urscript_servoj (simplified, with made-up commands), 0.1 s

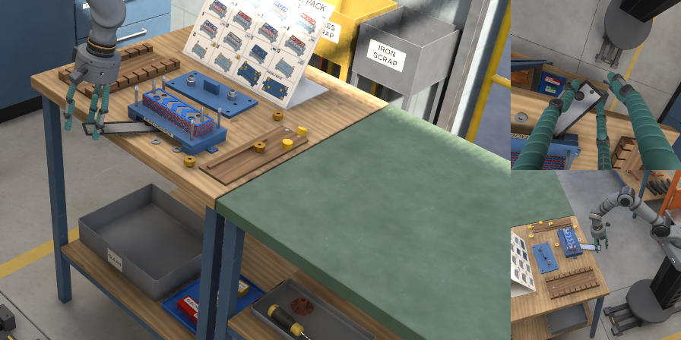R joints 19 14 49 99 -15 51 -108, 486 -234 887, -19 9 -98, -88 43 21, 65. Torso joints 819. Base. Camera -370 -1475 1812, 64 52 -57, 68 -73 10
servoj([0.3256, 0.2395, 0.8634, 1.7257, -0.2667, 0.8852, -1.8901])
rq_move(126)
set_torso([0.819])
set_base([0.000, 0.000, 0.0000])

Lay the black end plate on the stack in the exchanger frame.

servoj([0.3507, 0.2214, 0.8817, 1.6787, -0.2970, 0.9172, -1.9605])
rq_move(152)
